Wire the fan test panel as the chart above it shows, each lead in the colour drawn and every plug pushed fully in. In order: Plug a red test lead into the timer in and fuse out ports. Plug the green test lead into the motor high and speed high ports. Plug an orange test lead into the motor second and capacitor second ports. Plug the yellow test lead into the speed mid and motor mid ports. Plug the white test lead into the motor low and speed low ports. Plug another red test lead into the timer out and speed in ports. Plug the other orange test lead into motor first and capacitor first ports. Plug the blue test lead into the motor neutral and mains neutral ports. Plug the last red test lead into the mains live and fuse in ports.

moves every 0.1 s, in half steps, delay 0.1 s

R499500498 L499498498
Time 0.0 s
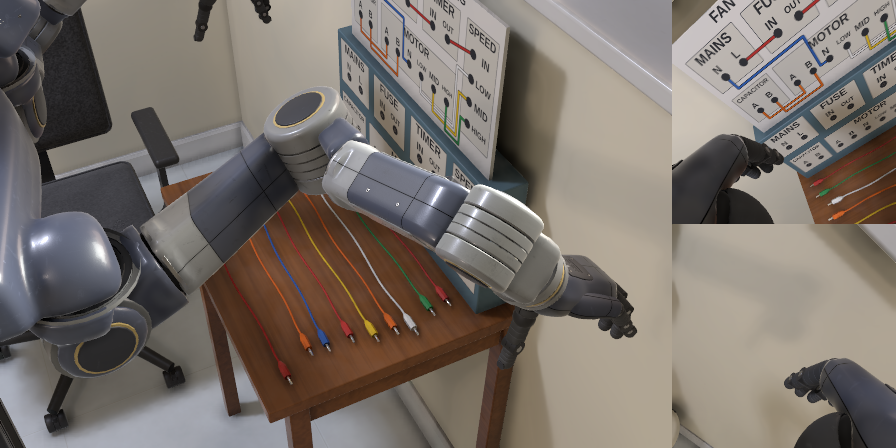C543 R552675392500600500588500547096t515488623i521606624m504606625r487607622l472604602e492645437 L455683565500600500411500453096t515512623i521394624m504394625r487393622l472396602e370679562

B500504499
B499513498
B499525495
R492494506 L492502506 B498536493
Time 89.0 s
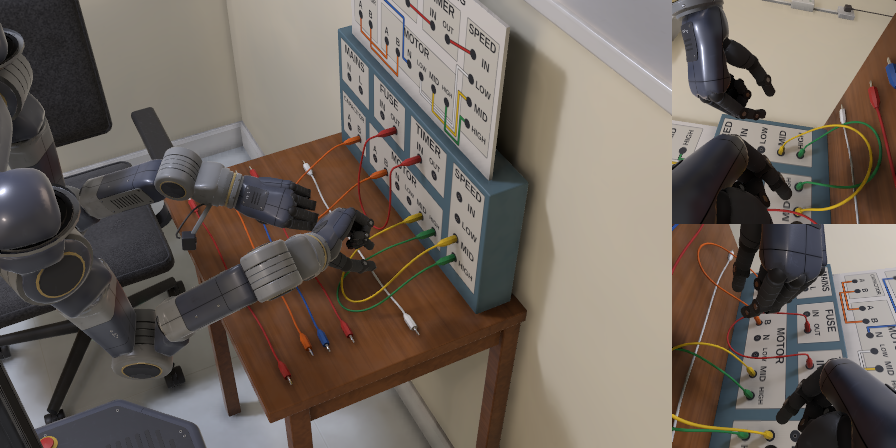C543 R507742488572568516500478598012t515528624i515565626m507544574r490540566l478539559e418762462 L482753520564567537429533563011t515472625i515435626m506456574r490460566l479461559e369765541

R498530488494536504500 L445506581502466512500
R501534487494536504500 L458510593502464512500
R501532487494534504500 L466514599502464512500
R501532487496534505500 L472514599502466512500
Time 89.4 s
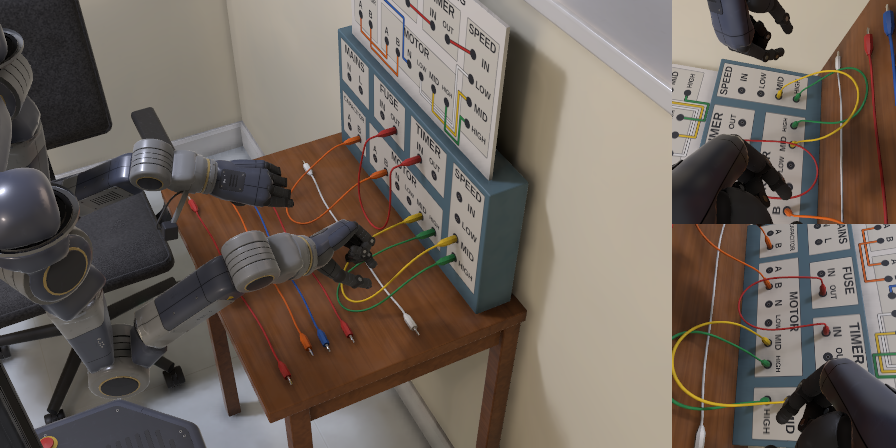C543 R507749485570571493527483595012t515528624i515565626m507544574r490540566l478539559e409764456 L469753536547571552413526542011t515472625i515435626m506456574r490460566l479461559e361766540

R500532489496534505500 L481516599503466512500
R500528489495532502500 L501520598502468510500
R502526490495528502500 L520526596503472508500
R504528491497524503500 L531528594503476508500
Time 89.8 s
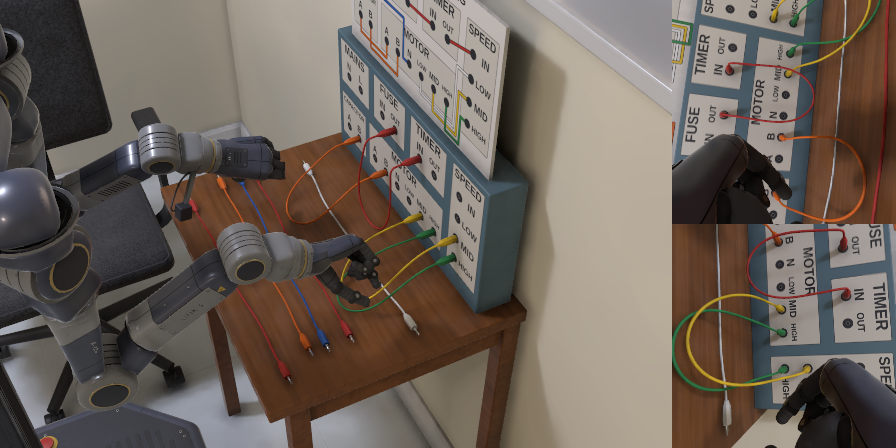C543 R507756482564572473550487585012t515528624i515565626m507544574r490540566l478539559e404765452 L465758559526574562404518519011t515472625i515435626m506456574r490460566l479461559e362766540

R505532493497524503500 L536528594501476507500
R512534497496528505500 L537526586501472507500
R523530503496532505500e512492547 L536522572502470510500
R538518514494536504500 L532512547502468512500
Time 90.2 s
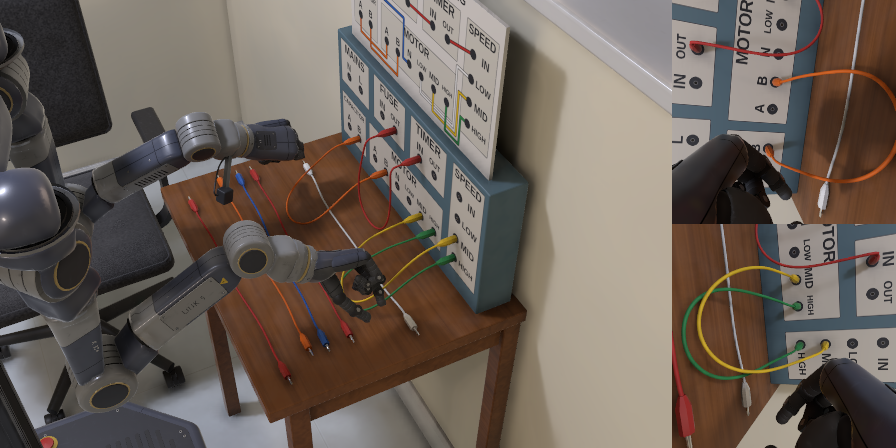C543 R509764480553573457569492572012t515528624i515565626m507544574r490540566l478539559e405764456 L472765582506574567401511496011t515472625i515435626m506456574r490460566l479461559e378764543

R549508523493536506500 L529504523502466510500
R554500526496536505500 L526500509502466510500
R552496525496532505500 L524498506502468510500
R542496518495526502500 L519496506501474507500
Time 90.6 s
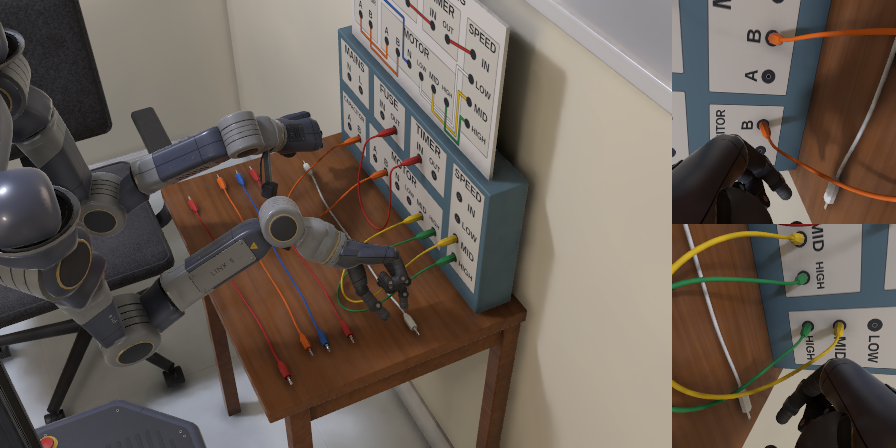C543 R518766484538573443585497553012t515528624i515565626m507544574r490540566l478539559e412759471 L478766587485573566404504474011t515472625i515435626m506456574r490460566l479461559e389760544

R529496513496518500500 L513496506500482504500
R515496506498510499500 L504498500501492503500
L499498497
hold
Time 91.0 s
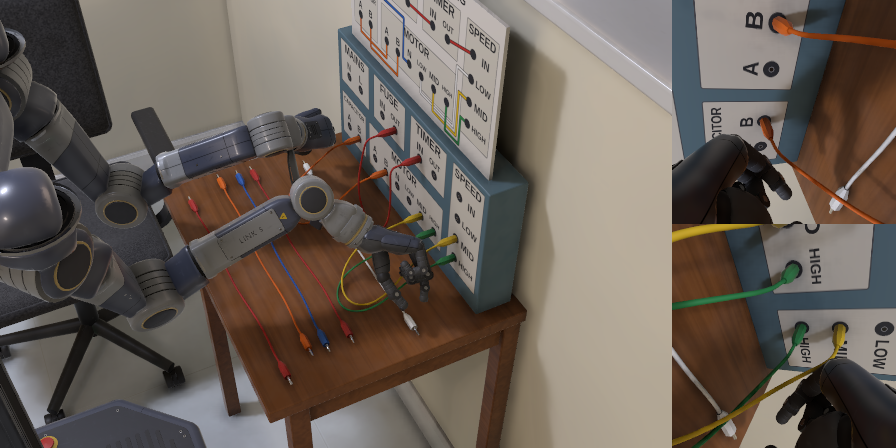C543 R525766487528572436592500540012t515528624i515565626m507544574r490540566l478539559e420753481 L480766588472572564408500460011t515472625i515435626m506456574r490460566l479461559e398756544

L498498499500500500500
hold
R497504501 L500502500
R495522502494500498500 L499522497506502502500
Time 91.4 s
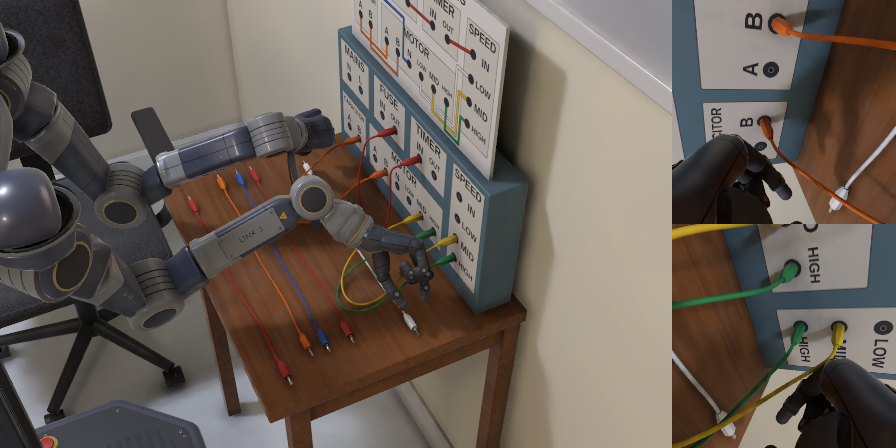C543 R525766487528572436592500540012t515528624i515565626m507544574r490540566l478539559e420753481 L480766588472572564408500460011t515472625i515435626m506456574r490460566l479461559e398756544

R493542506489500495500 L499542493513502506500
R493550506487502494500 L501548494514502504500
R494548504489502495500 L501546494512502503500
R495540502 L499540497
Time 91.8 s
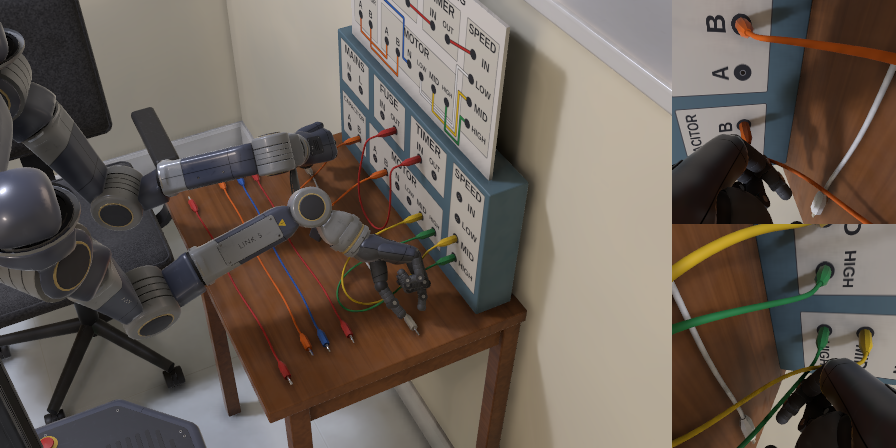C543 R524773487530567432592500539012t515528624i515565626m507544574r490540566l478539559e418755478 L481773587471567569408500461011t515472625i515435626m506456574r490460566l479461559e396757543

R497530501498500499500i500500499 L499532497
R498516499 L498518499
hold
Rt501500500 Lt501500500
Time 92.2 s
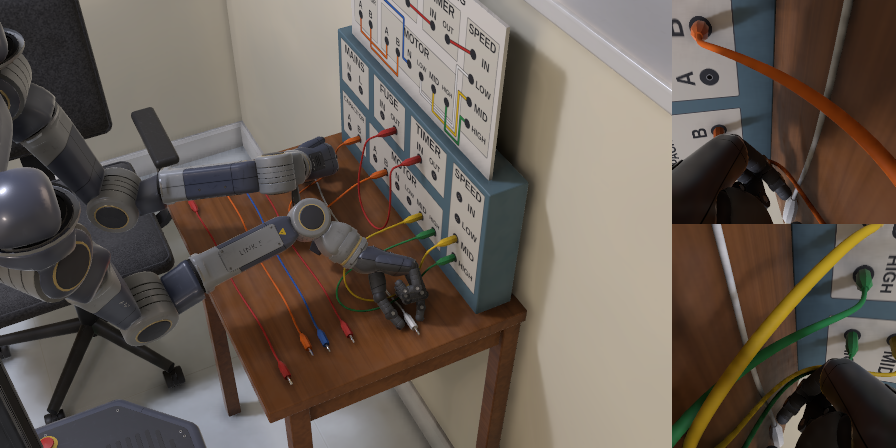C543 R524780488530564430592499539011t514529624i515565625m507544574r490540566l478539559e417756476 L481779587471564571408501462011t514472625i515435626m506456574r490460566l479461559e394758543

hold
hold
hold
Li500499499
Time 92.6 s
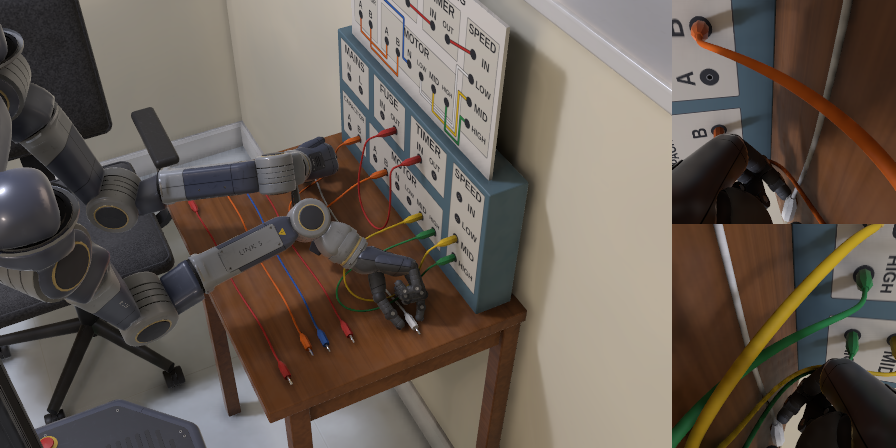C543 R524780488530564430592499539011t514529624i515565625m507544574r490540566l478539559e417756476 L481779587471564571408501462011t514472625i515435626m506456574r490460566l479461559e394758543

Rt501504500i500497500 Lt501494500i500506500
R499502497 L498500499i500505500
R499500497t501505500 Lt501494500
Rt501505500i501496500 Lt501495500i501507500
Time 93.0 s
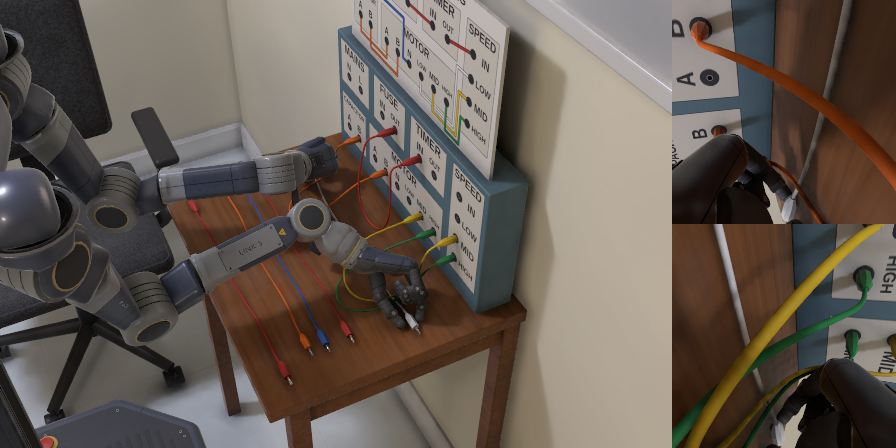C543 R524780488530564430592499539009t514531624i515564625m507544574r490540566l478539559e417756476 L481779587471564571408501462006t514468625i515437626m506456574r490460566l479461559e394758543

Ri501496500 Lt501495500
Rt501504500i501496500 Lt500495500i501508500
Rt500504500i500495500 Lt501494498i502508497
Rt500504500i500494500 Lt501487496i502515495m500500498r500500498l500500498
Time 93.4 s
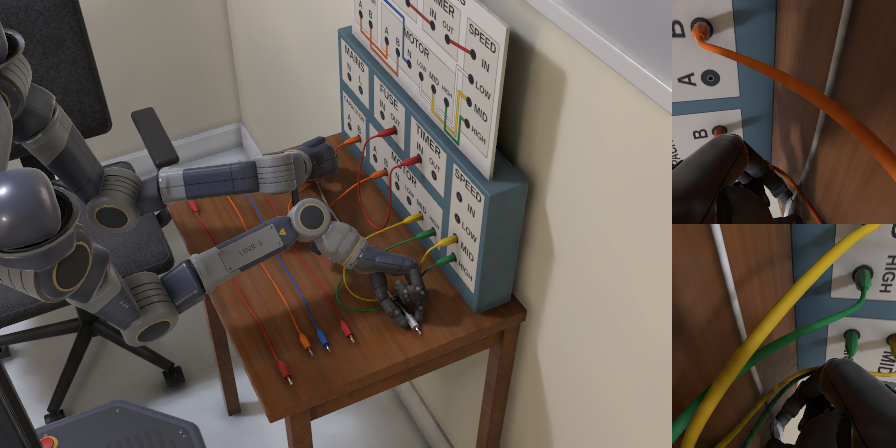C543 R524779488530564430592499539003t515535624i515562626m507544574r490540566l478539559e417756476 L481779587471564571408501462002t515465625i515440627m506456574r490460566l479461559e394758543

R499502497499500502500t501502499i501496499 Lt502481494i504521493m501500497r500500497
Rt501509497i502490497m500499499r500500499l500500499 Lt502481494r500500497l501500497
R497502497t502515495i503484494m500500497r500500497l501500497 L496502498499500502500i503520493m500500497r500500497
Rt502517495i503483494 Li502520492m500500497r500500497l501499498
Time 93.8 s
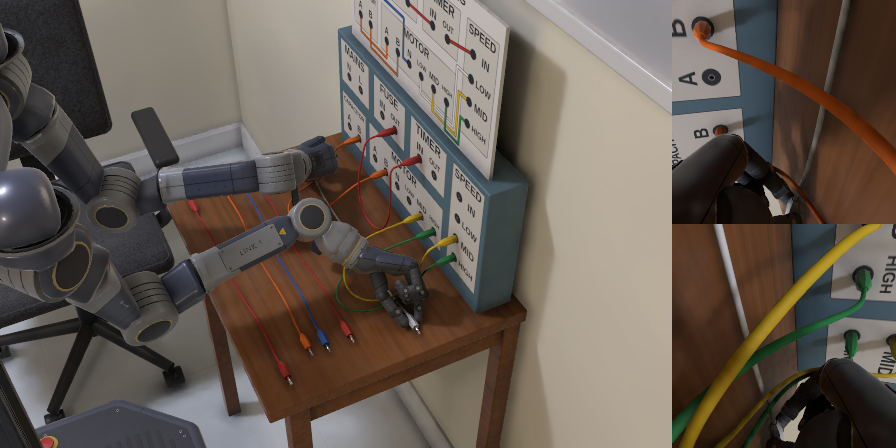C543 R524779488530564430592500539001t515536624i516560626m507544574r490540566l478539559e417756476 L481779587471564571408501462000t515463625i517441627m507456571r490460564l479461557e394758543

R498494499m500500497r500500497 L498496499m500500497r500500497l500500498
R498480499m500500497r500500497l501500498 L498480499
R497462503504500502500t501513495i502485495m500500497l500500498 L500462496494500498500t502483495i503518494m500500497r500500497l500500498
R494448508511500505500t501509497i501489497m500500497r500500497l500500498e502486525 L502448490489500495500t501488496i501513496m500500497l500499498
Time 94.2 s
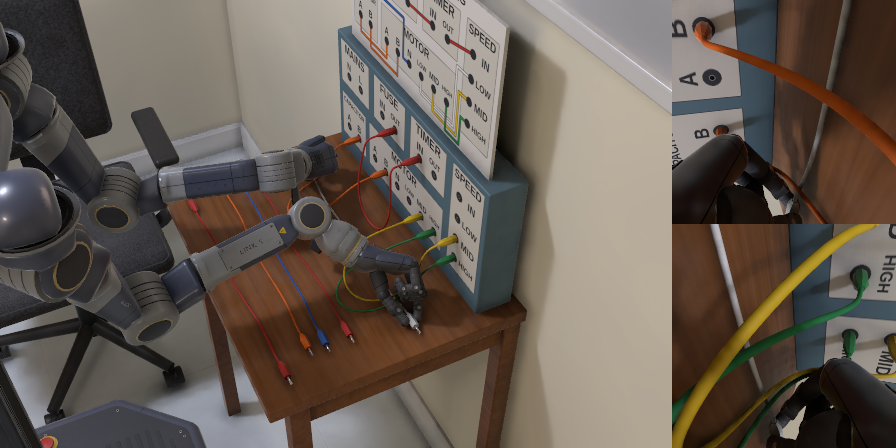C543 R524777488530565430592500539000t515538625i516560626m507544570r490540561l479539555e418756477 L481777587471565571408500462000t514464625i516442627m507456568r490460560l479461554e395757543

R493446510513500506500t501507498i501491498m500500497l500500498 L503446488489500495500t501489497i501512497m500500497r500499498
R493454510511500505500m500500497r500501498l500501498 L503452488489500495500l500499499
R495468507507500503500 L501468492493500497500i502512496r500498499
Rl500501499 L500486496496500498500
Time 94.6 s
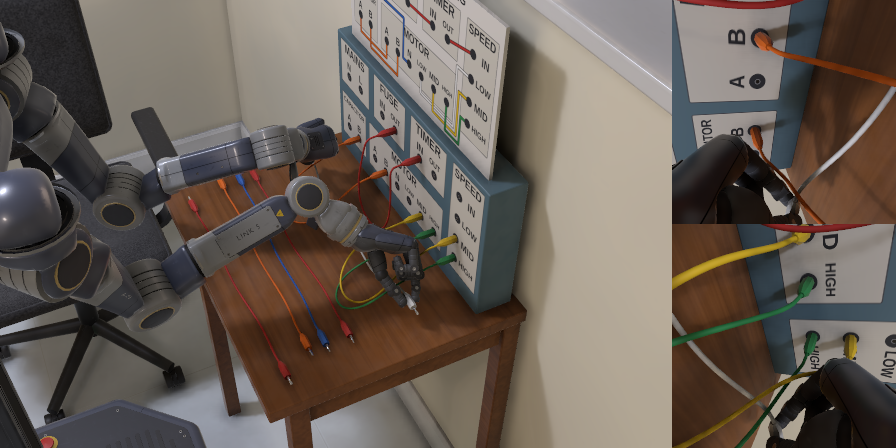C543 R523768490528571435592500540000t515537625i515560626m507544566r490540559l479540553e418753481 L482767585473571565407500462001t514464625i515442627m507456565r490460558l479459553e398756543

Rt501509497r500502499
hold
R498498499
L498498499
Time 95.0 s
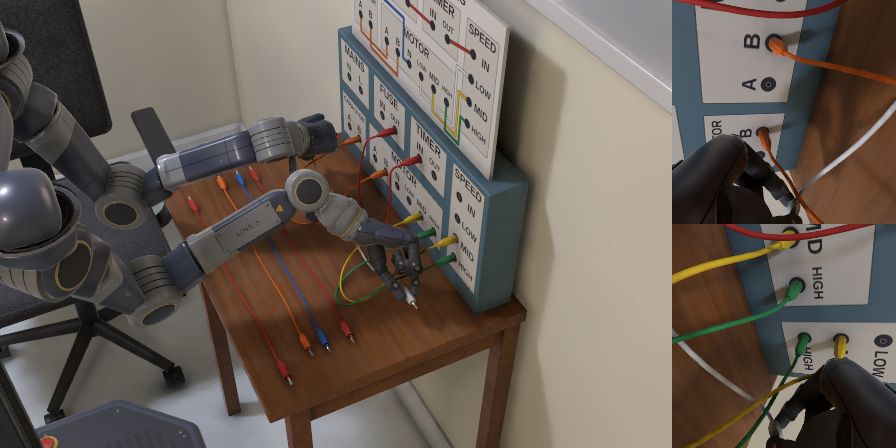C543 R523766491527572436592500540000t515537625i516560626m507544565r490542558l478541552e418753482 L482766584474572564407500462001t514465626i516442627m507456565r490458558l478459552e398756543

hold
hold
L497498501
hold
hold
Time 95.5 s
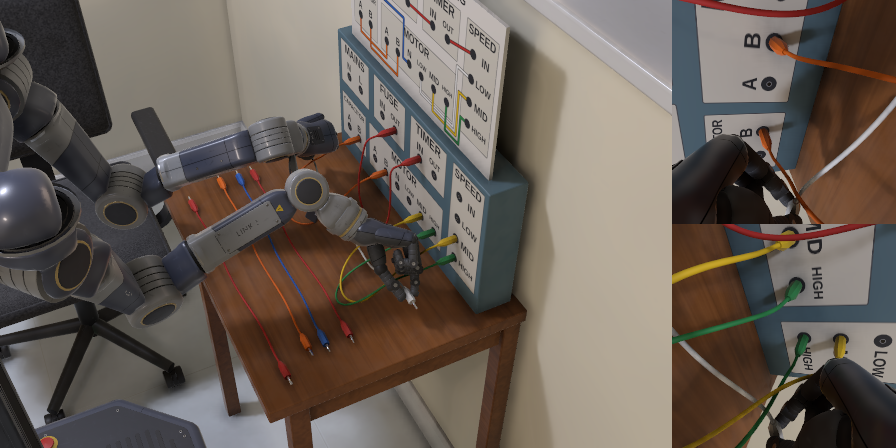C543 R523766491527572436592500540000t515537625i516560626m507544565r490542558l478541552e418753482 L482766584474572564407500462001t514465626i516442627m507456565r490458558l478459552e398755543

hold
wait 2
R478498495502492501500t501511497i502489496m500500499 L480496485499508497500t501486496i502514496
R454496491501482498500i502488496m500501498r499500499l500501499 L461496470500518496500t502486496m500499499r499499499
R432492486501472498500 L442492458501526494500l500499499
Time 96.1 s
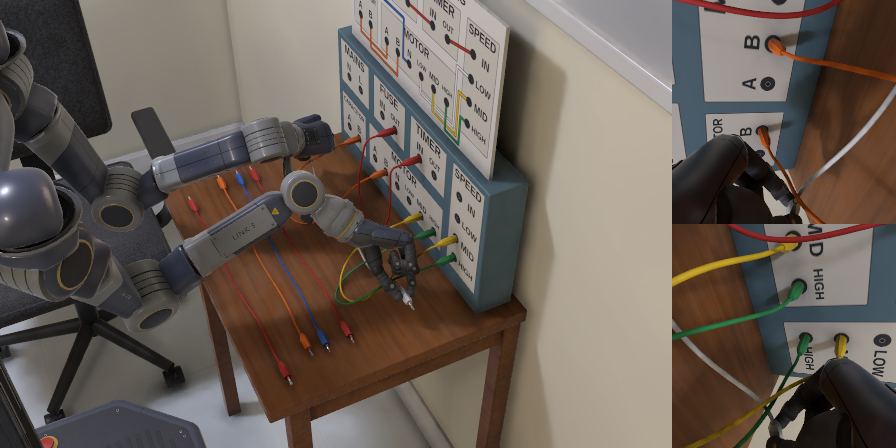C543 R518766490532572438589500546000t515537625i516559626m507545565r490542558l478541552e414756478 L478766581479573566405501468001t514464626i516442627m507456564r490458557l478459552e393759542

R418492482501466498500t501513496i502487496r500501498 L429490452500530491500m500499499
R415494481501464498500 L426492449498532490500t502484495i503516494m500500499r500499499
R417494481501462498500t501514495i502485495m500500499 L429494447497534492500t502482494i503518493
R426490485501462498500t502516494i503483494 L435494448499534493500t502480493i503520492
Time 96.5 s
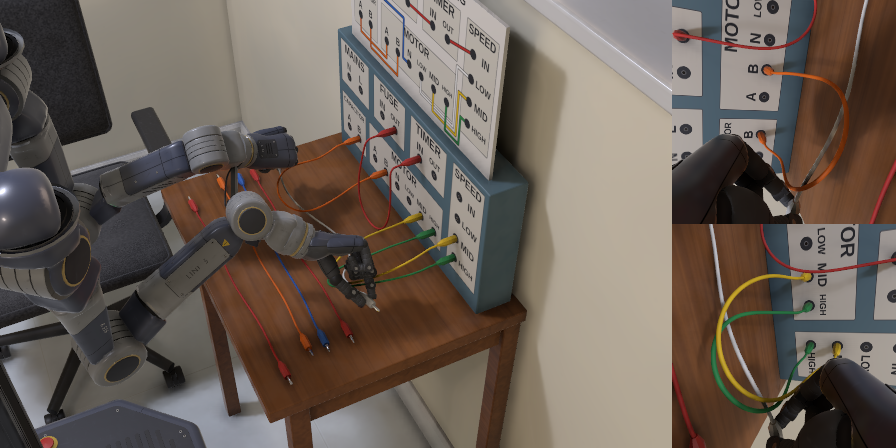C543 R501764487549571450573498568000t515537625i516559626m507545563r490543556l478542551e403765456 L463764570501574567401508493001t514464626i516443627m507455563r490457556l478458551e370765541

R440484487500464500500t502518493i503481493 L447496447499532493500t502478492i504522492
R476474496500464500500t502520493i503479492 L475498441499532493500t503476491i505523491
R512464507500462500500t503521492i504478491 L504500436500534491500t503474490i505525489
R532458512501462498500 L517504435498534490500t503477492i504523491
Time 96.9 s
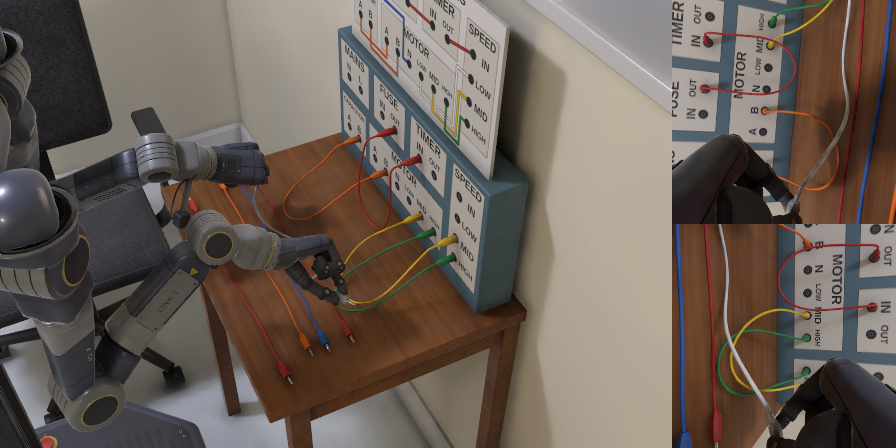C543 R496758486562571466551497586000t515538625i516559626m507545563r490543556l478542551e401766447 L458763557523573564403514518000t514464625i516443627m507455563r490457556l478458551e355766539

R536456511501464498500 L521504435497534492500t502483495i503516495r500500499l500500499
R535454511499464497500t504521492i497478490 L521502435497534492500t502485496i502514496
R535452511499462497500t509519492e552478577 L520502434498534490500t502486496i500515495
R536454511502462496500t513518493e562472573 L521502435498534490500
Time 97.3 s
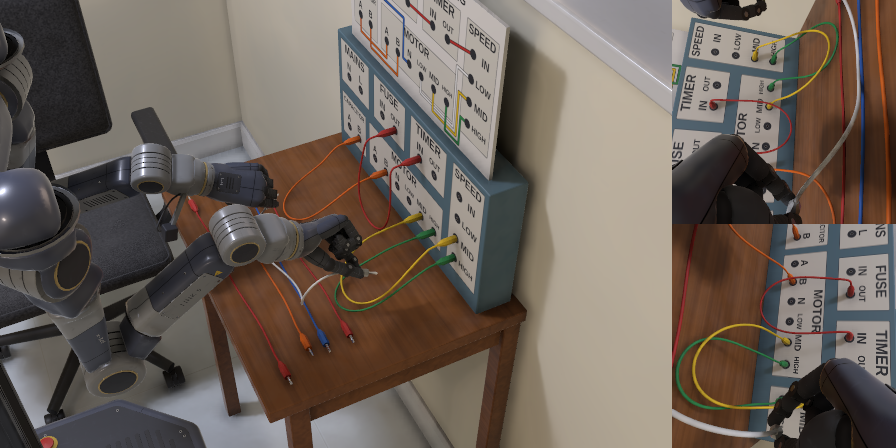C543 R504749490570570485524497597000t507540623i517558626m507545563r490543556l478542551e409763463 L464764542543572554412521542001t514464626i516442627m507455563r490457555l478458550e352765540

R536454511502462496500t516520492i503479491 L523504436498534490500
R537454510499462497500t512522492i504480492 L529506438498534490500t503483494i503517494
R537456510501462498500 L535506443498534490500t503481493i503519493
R535466511501462498500t504523491i499479490 L549508462500534491500t503479492i504521492
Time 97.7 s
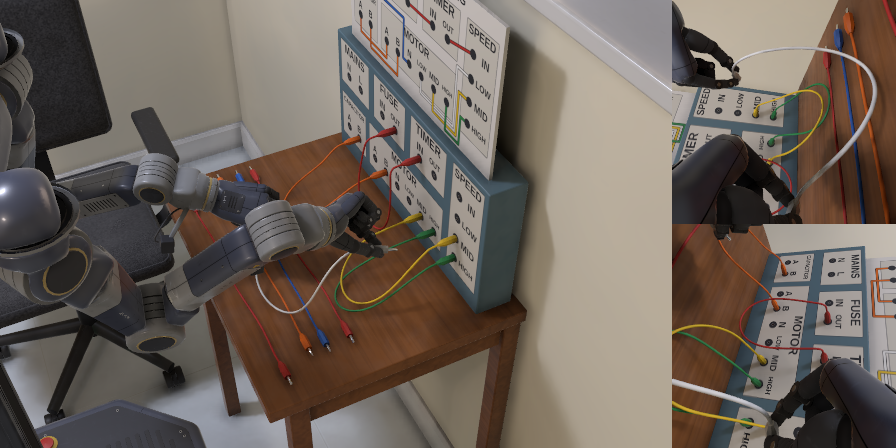C543 R513739494573568506495496600000t517537625i522558626m507545563r490543556l478542551e427755474 L472765528560569540427527563000t514464626i516443627m507455563r490457555l478458550e353765540

R531478509501464498500 L564508488499534493500t503477492i504522491
R529494508502464496500 L580504517497534492500t504475491i504524490
R527506507502464496500t506522491i495478490 L590500539498532490500i501525489
R526512509501468498500 L589496545498530490500t506474490
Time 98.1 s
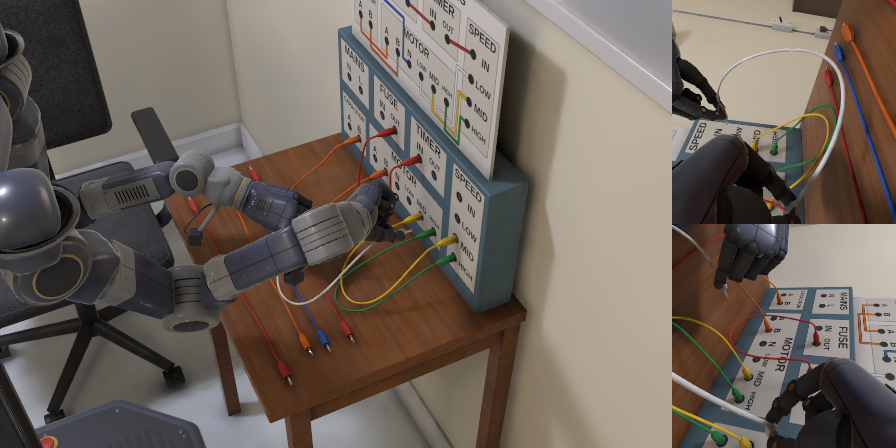C543 R519737496570567525471495596000t514538624i525557626m507545563r490543556l478542551e437749475 L487767528571566524444531577000t513464625i516443627m507455563r490457555l478458550e363766540

R526512511501472498500t509516495i495484494 L582494542497526492500
R524510515499482497500t506511497i497489497e528478501 L569490532498516495500
R524508519498492499500i498489496 L557488520499508497500
R525508522t500512496i500489496 L550486515
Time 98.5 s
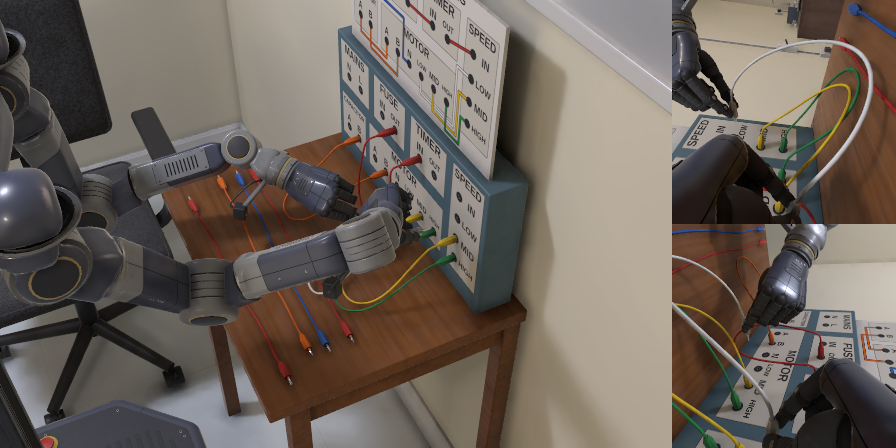C543 R526740500565566537454496589000t519537625i516559626m507545563r490543556l478542551e446744474 L506765536577563511459534584000t513464625i516443627m507455563r490457555l478458550e385761546

R527508523i501490496 L550486515t505480493i503518493
R527508523 L547488512501500498500t505485496i502513496
R523506518t498511496 L540490509
R510502511 L522492505
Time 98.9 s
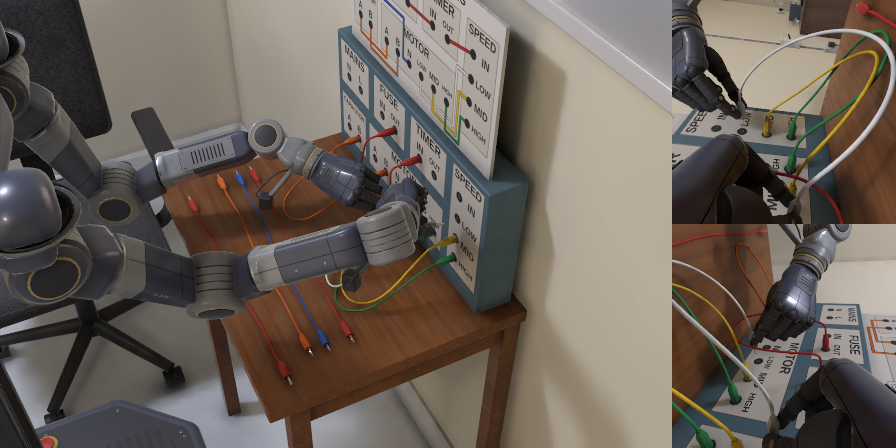C543 R532742505565567537454496589000t519538625i516560626m507545563r490543556l478542551e448741474 L517763539577563511459534585001t516464626i516442627m507455563r490457555l478458550e395757549

R501500503 Lt502486495i503515495
hold
hold
Lt500485495
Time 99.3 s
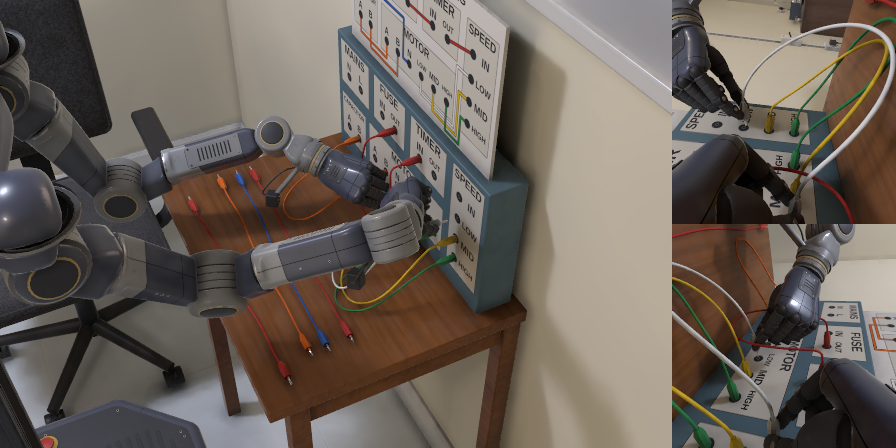C543 R532742505565566536454496589000t517537625i516559626m507545563r490543556l478542551e448741474 L517762539577563511459534585001t516465626i517443627m507455563r490457555l478458550e395756549

hold
hold
Rt498511497i502489497 L498498499
hold
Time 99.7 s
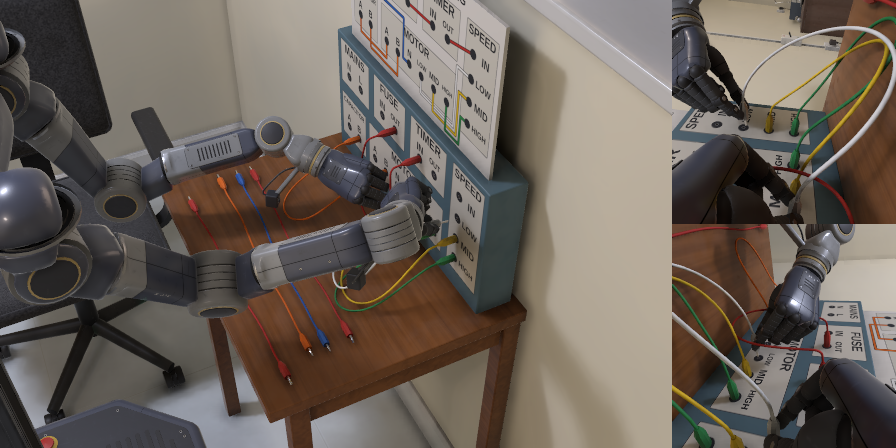C543 R533742505565566536454496589000t517537625i516559626m507545563r490543556l478542551e448741474 L518762539577563511459534585001t516465625i517442627m507455563r490457555l478458550e395756549

R498498499501496498500 L497498501498502499500
R498498499502492496500 L497498501495508496500
R498496499503492497500 L498498504492510492500
R497496501503492497500 L498498504492510492500
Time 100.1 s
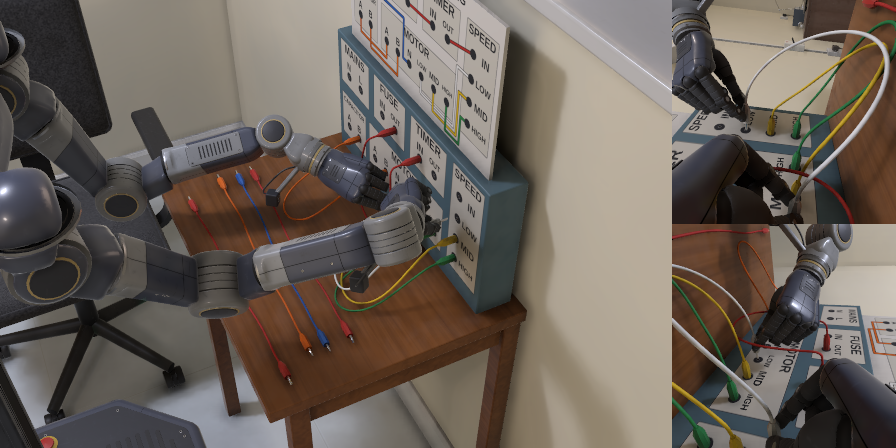C543 R533742505565565540450496587000t515537625i516559626m507545563r490543556l478542551e449741474 L518762539579561506464538585001t515465625i517442627m507455563r490457555l478458550e396756549

R497498501501494498500 L497498503496508494500
hold
hold
R498498499
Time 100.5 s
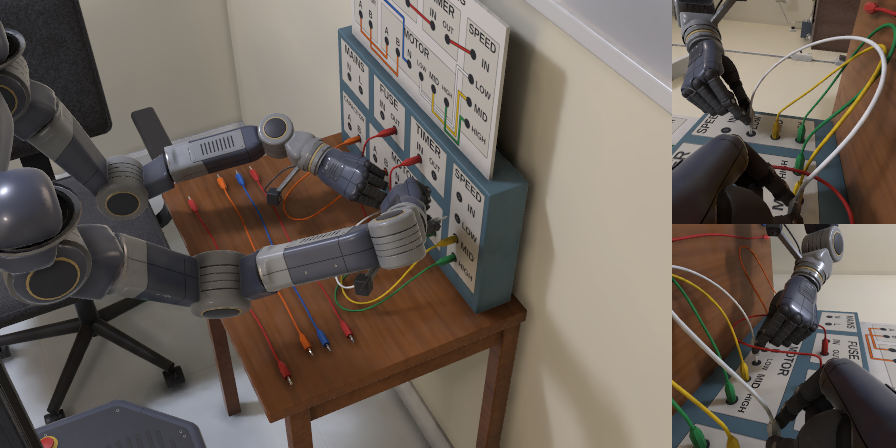C543 R533742506564564542448496585000t515537625i516559626m507545563r490543556l478542551e450740473 L518762540581559502468541586001t515465625i517442627m507455563r490457555l478458550e396756550

hold
R503498497500504500500 L501500503502500501500
R511496494501512498500 L502502510509500504500
R514494493501514498500 L505504513511500505500
R513496495 L505504513
R511496496 L504502511502500501500
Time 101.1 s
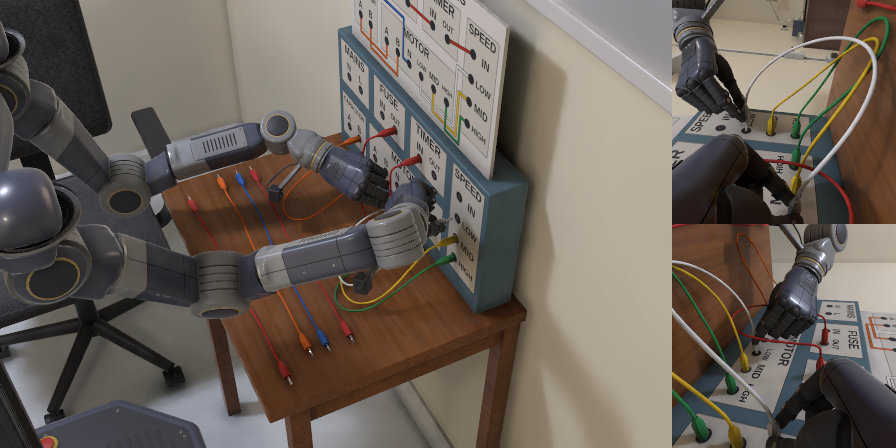C543 R535741504567564538454496589000t515537625i516559626m507545563r490543556l478542551e449741473 L519763542580560505468536588001t515464625i517442627m507455563r490457555l478458550e397755551

R508496497 L503500508
L502500505
R502498501
R501498503 L502498501
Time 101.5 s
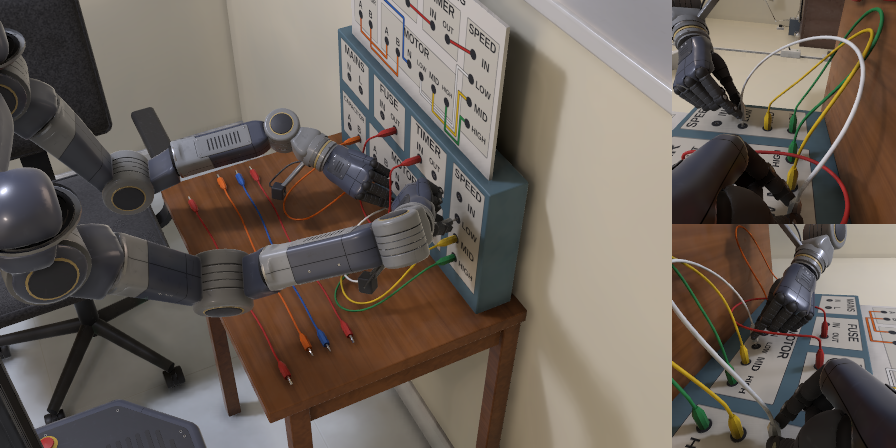C543 R537741504567564538454496589000t514537625i516559626m507545563r490543556l478542551e451739473 L520764543579561505468535588001t515464625i517442627m507455563r490457555l478458550e399754552

R501498503 L504498502
R503500503t502513495i502488496 L504498502t502484496i501516495
R503500503t502515494i502486495 L504498502t502482495i502518494
R503500503t502517494i502484494 L506498502t502480494i503520493
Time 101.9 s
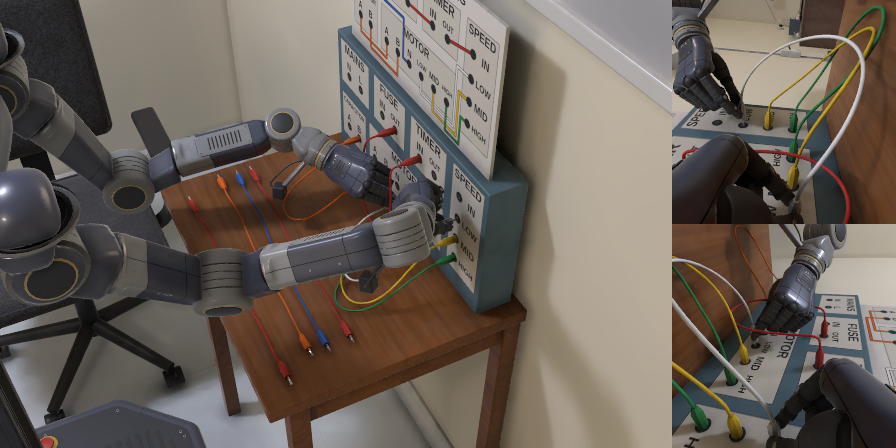C543 R537741504567564538454496589000t515538625i516559626m507545563r490543556l478542551e451739473 L520763543579561505468535588001t516464625i516442627m507455563r490457555l478458550e399754552

R503500503t502518493i503482493 Lt502478492i504522491
R505500504t502520492i503481492 L507498505t501477491i503524490
R505500504t502522491i503479492 Lt501475490i503526489
R505500504 L507500503
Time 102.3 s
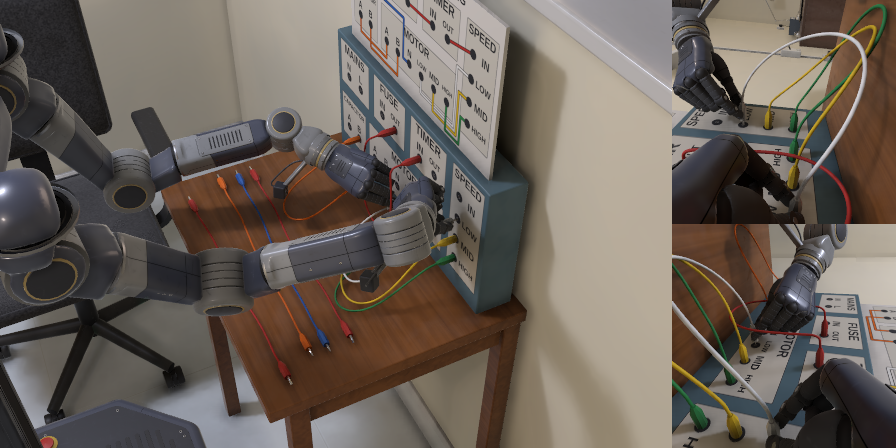C543 R538741505567564537454496589000t516538625i517559626m507545563r490543556l478542551e451739473 L521763543579561505468535588000t516464626i516443627m507455563r490457555l478458550e400753552

R505500504 L505500504
R506500502 L504498506
R506500502 L506500507
R508500501 L508500508
